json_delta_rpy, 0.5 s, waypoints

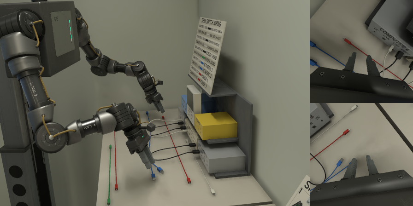R 486 -202 894, 41 -7 -91, -18 -98 -1, 29. L 466 480 880, 35 24 -91, 58 -81 1, 31. Base. Camera 650 -1346 1486, -11 95 -29, 99 10 -5

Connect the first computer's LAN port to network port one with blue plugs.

{"right": {"position": {"x": 11.8, "y": 100.1, "z": -26.6}, "rotation": {"roll": -0.3, "pitch": -0.1, "yaw": -33.4}}, "left": {"position": {"x": -73.0, "y": 103.6, "z": -6.7}, "rotation": {"roll": 0.0, "pitch": 0.2, "yaw": 35.6}}}
